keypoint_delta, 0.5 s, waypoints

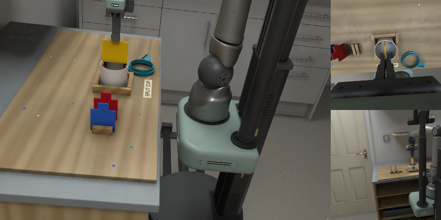R -95 397 947, 0 100 0, -1 0 100, 2. Camera 569, 6 55 83, 99 -12 0

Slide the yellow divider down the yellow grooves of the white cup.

R501553500499500504500500495
